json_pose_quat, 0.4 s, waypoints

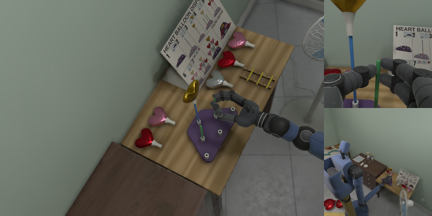R 786 -323 190, 99 3 -10, 3 -100 0, 3, tips 0 -13 176, 15 12 178, -15 12 178. Base. Camera 434 237 1526, 35 -29 -89, -83 -54 -16
{"arm": {"position": [0.786, -0.323, 0.190], "rotation": [0.009, -0.743, -0.010, -0.669], "gripper": 0.003, "thumb": [0.000, -0.013, 0.176], "index": [0.015, 0.012, 0.178], "middle": [-0.015, 0.012, 0.178]}, "base": [0.000, 0.000, 0.000]}

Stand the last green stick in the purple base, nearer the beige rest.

{"arm": {"position": [0.785, -0.323, 0.179], "gripper": 0.000, "thumb": [0.000, -0.003, 0.171], "index": [0.015, 0.004, 0.175], "middle": [-0.015, 0.004, 0.175]}}
